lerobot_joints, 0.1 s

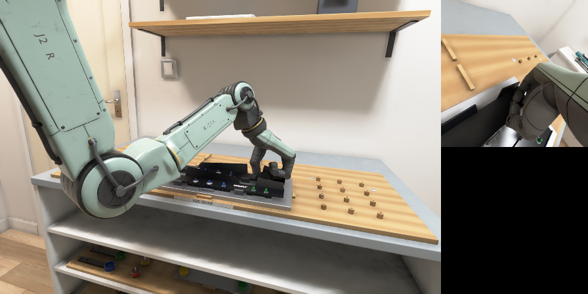R joints 7 9 106 -18 -85 34, 606 -110 30, 1 6 -100, 72 -69 -3, 0, tips 22 43 126, 25 66 128, 8 53 87, -13 49 77. Torso joints 679. Base. Camera -8 -375 312, 78 56 -27, 59 -81 3
{"j1.pos": 7.1, "j2.pos": 9.4, "j3.pos": 106.3, "j4.pos": -18.3, "j5.pos": -85.5, "j6.pos": 34.1, "grip.pos": 0, "thumb_x.pos": 22.1, "thumb_y.pos": 42.6, "thumb_z.pos": 126.3, "index_x.pos": 25.2, "index_y.pos": 65.8, "index_z.pos": 127.6, "middle_x.pos": 8.3, "middle_y.pos": 52.7, "middle_z.pos": 86.5, "ring_x.pos": -13.4, "ring_y.pos": 48.5, "ring_z.pos": 76.8, "t1.pos": 678.9, "forward.pos": 0.0, "left.pos": 0.0, "turn_left.pos": 0.0}

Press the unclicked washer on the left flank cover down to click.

{"j1.pos": 6.9, "j2.pos": 9.0, "j3.pos": 103.8, "j4.pos": -18.6, "j5.pos": -83.6, "j6.pos": 34.8, "grip.pos": 0, "thumb_x.pos": 23.3, "thumb_y.pos": 48.3, "thumb_z.pos": 125.6, "index_x.pos": 25.7, "index_y.pos": 61.9, "index_z.pos": 127.5, "middle_x.pos": 8.3, "middle_y.pos": 52.7, "middle_z.pos": 82.6, "ring_x.pos": -13.4, "ring_y.pos": 48.5, "ring_z.pos": 73.5, "t1.pos": 678.0, "forward.pos": 0.0, "left.pos": 0.0, "turn_left.pos": 0.0}
